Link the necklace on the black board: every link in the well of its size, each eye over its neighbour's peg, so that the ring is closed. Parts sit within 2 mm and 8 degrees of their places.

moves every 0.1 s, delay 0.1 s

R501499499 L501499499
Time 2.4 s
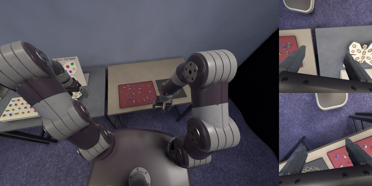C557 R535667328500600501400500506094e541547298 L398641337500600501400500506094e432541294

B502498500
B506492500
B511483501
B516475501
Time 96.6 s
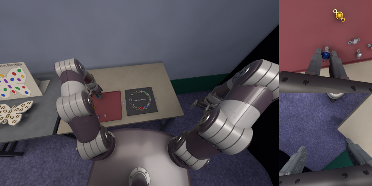C557 R602668323500600500412500548094e578552294 L412688364499600500404499528023e427576326

L555496483500531499500
L557498482500532499500
L558499482499532499500
L558499483499532499500
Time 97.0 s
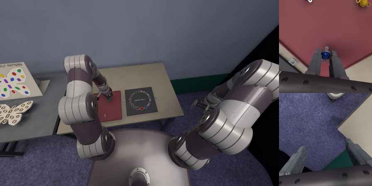C557 R602668323500600500412500548094e577552294 L436687357499600501426499568023e441569324

L557499483500532499500
L558500482500532499500
L558500482499532499500
L557500483499532499500
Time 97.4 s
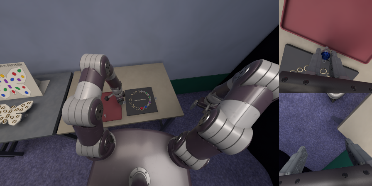C557 R602668323500600500412500548094e577552294 L461687350499600501466499594023e457566322

L556501483499532498500
L551502484500529498500
L544504487500525499500
L532506490499519499500
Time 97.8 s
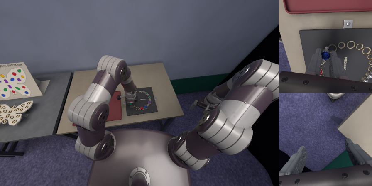C557 R602668323500600500412500548094e577552294 L485688344499600501511499599023e473566318

L521507493499512499500
L510504497500506499500
L502501498
L499500499500500499500
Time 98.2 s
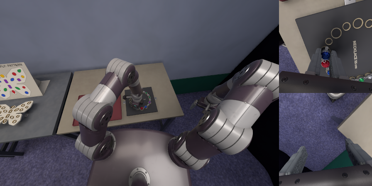C557 R602668323500600500412500548094e577552294 L493690342499600500526500597023e480569317

hold
hold
hold
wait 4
L499504498
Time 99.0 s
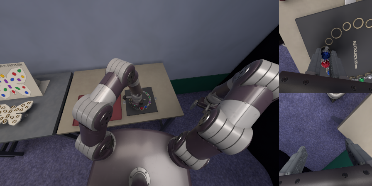C557 R602668323500600500412500548094e577552294 L493690342500600500526500597023e480569317

L500509498500501500500
L500509499
L500506500
L499504499
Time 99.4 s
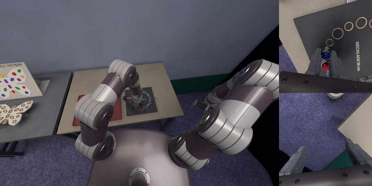C557 R602668323500600500412500548094e577552294 L493693342500600500527501596023e481572319

L499502499
L499501499
L499501499500500500514
L499501499500500500507
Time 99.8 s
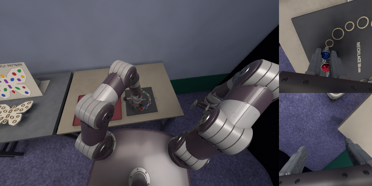C557 R602668323500600500412500548094e577552294 L493695342500600500527500596023e481573319

L499500500500500500496
hold
L499499499500500500497
hold
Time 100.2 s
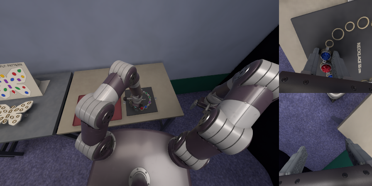C557 R602668323500600500412500548094e577552294 L493695342500600500527500596033e482573319

hold
hold
hold
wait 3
L499491499
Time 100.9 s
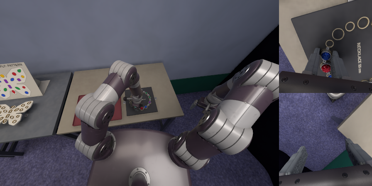C557 R602668323500600500412500548094e577552294 L493695342500600500527500596030e482573319

L498483499501499500500
L492483501501493500500
L485488502500486500493
L473492503500476500500
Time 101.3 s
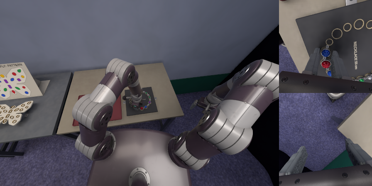C557 R602668323500600500412500548094e577552294 L492690342500600501522499597030e479569317

L463494503500467500500
L455496501500459500500
L450498499500453500500
L448499495500450501500
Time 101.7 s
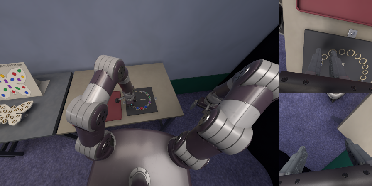C557 R602668323500600500412500548094e577552294 L477687343500600500476500597023e469565318

L450499491500450501500
L451499488500450501500
L451500484499450501500
L452500480499450501500
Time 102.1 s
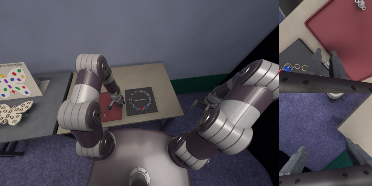C557 R602668323500600500412500548094e577552294 L455687340501600501416500554023e454564318

L453501477500451501500
L459504476500456501500
L466506477500462501500
L475509482500472501500
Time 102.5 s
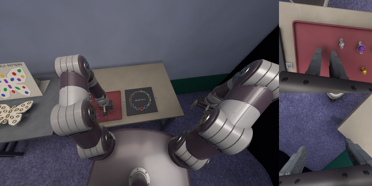C557 R602668323500600500412500548094e577552294 L436688331501600500401501485023e440563315

L484511487499482501500
Re500500501 L491508492499490501500e492507500
hold
hold
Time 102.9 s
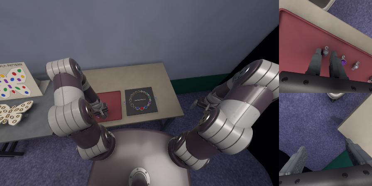C557 R602668323500600500412500548094e578552294 L428692325500600500411500455023e433566314

hold
L499504501
L499509502
L499510501
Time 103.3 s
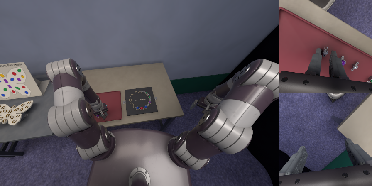C557 R602668323500600500412500548094e577552294 L427692325500600500411500455023e433567314

L499508500
L500505499
L500502499
hold
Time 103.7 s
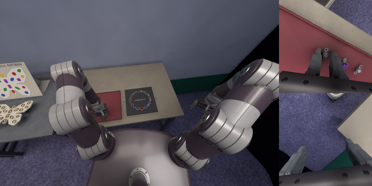C557 R602668323500600500412500548094e577552294 L427696326500600500411500455023e432570316

L500500499
L500500499500500500488
hold
hold
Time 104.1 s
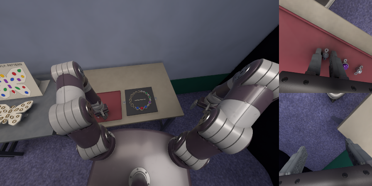C557 R602668323500600500412500548094e577552294 L427697326500600500411500455013e432571316

hold
L500499499501500500497
hold
Le502502492
Re500500500 Le502502492
